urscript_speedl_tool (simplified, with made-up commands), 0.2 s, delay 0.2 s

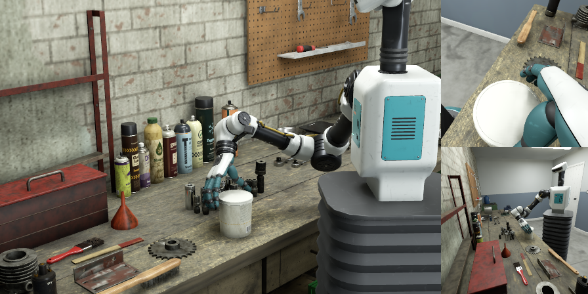R 27 679 1735, 37 88 -30, -68 3 -74, 96, tips 15 -27 114, 21 121 114, 4 122 115, -13 122 112, -28 118 92. Camera 783, 0 29 96, 100 2 0

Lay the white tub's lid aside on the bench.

speedl(in_tool([0.008, -0.005, -0.003, 0.10, -0.52, -0.44]), a=5)
rq_move(0)
set_thumb([0.000, 0.000, 0.000])
set_index([0.000, 0.000, 0.000])
set_middle([0.000, 0.000, 0.000])
set_ring([0.000, 0.000, 0.000])
set_little([0.000, 0.000, 0.000])
